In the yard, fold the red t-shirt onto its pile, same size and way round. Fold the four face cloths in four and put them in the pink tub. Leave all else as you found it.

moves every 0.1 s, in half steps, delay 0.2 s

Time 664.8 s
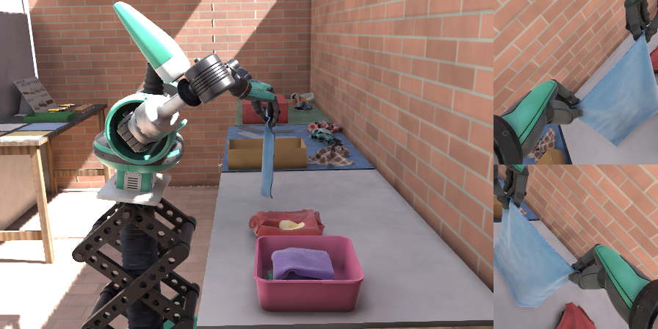C515 R517572641526596509590473533000t517543625i522554627m505549626r487547622l472549610e476526543 L517572698526596491410528533000t516458625i523446626m503453626r488453621l472451609e419559761

R525542501499500503500 L524542499501500502500
R531538500499500503500 L531538500502500504500
R538532500500500504500 L538532500502500504500
R544528499498500505500 L544530499503500505500
R548526499498500505500 L548528499503500505500
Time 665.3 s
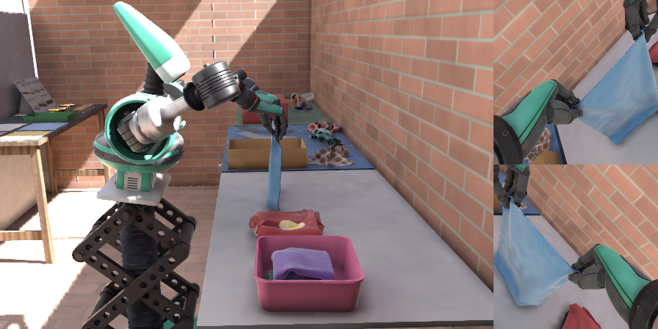C515 R523583641523597508591475533000t517543625i522554627m505549626r487547622l472549610e480530544 L523583699524597491409525534000t516458625i523446626m503453626r488453621l472451609e423560762

R549526501e512512512 L549528501502500504500
R547528501499500503500 L547528500501498502500
R545530500 L544530499
R540534500 L542534500
R539536499 L540534500
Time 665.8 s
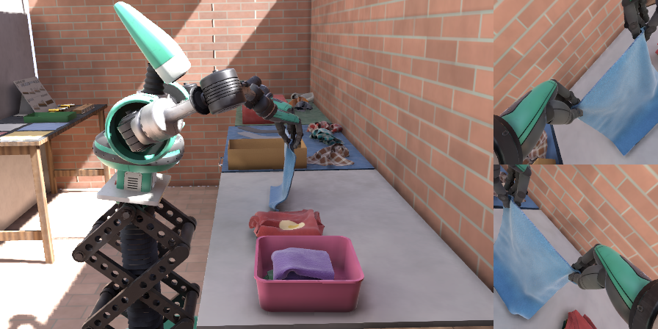C515 R535590641519598507592479533000t517543625i522554627m505549626r487547622l472549610e483534547 L535591698520598493408521534000t516458625i523446626m503453626r488453621l472451609e435563761

R538536500 L538536500
R538536500 L538536500e529508490
R536538500 L536538500e527506491
R536538500501500497500 L536536500
R535540499503500496500e511524513 L533540499501500497500
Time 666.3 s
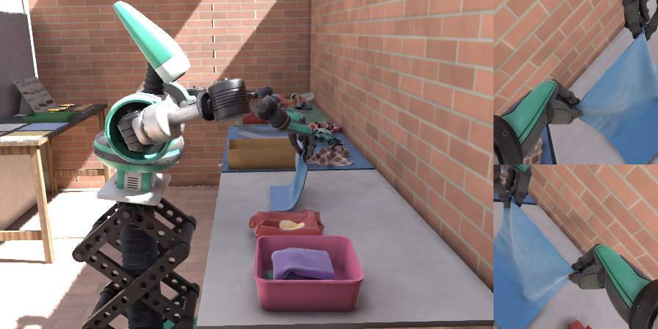C515 R546600641519598507592480533000t517543625i522554627m505549626r487547622l472549610e487540549 L546600698520598493408521533000t516458625i523446626m503453626r488453621l472451609e444567759

R533532499 L531534500500500496500
R526530498503500496500 L527530500497500495500
R520524499 L520524499498500496500
R515516499501502497500 L515518499
R509508500 L509508500501500497500
